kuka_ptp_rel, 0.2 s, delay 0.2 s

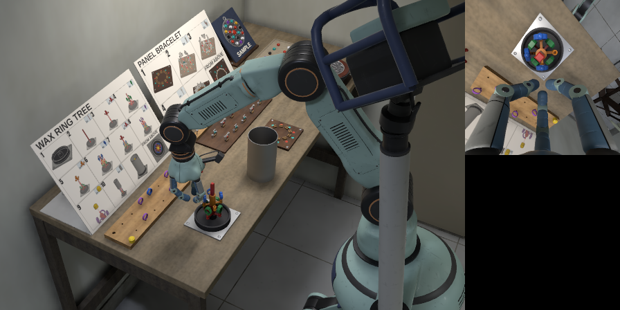R joints -10 22 98 -6 56 -82, 454 65 111, -8 -7 -99, -10 99 -6, 13, tips 0 -15 146, 13 7 147, -12 7 147. Torso joints 228. Base. Camera -63 1022 1186, 29 -70 -65, -92 -39 1

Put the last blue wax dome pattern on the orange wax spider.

PTP_REL {A1 1.53, A2 3.02, A3 -4.20, A4 1.19, A5 0.06, A6 17.45}
GRIP(15.7)
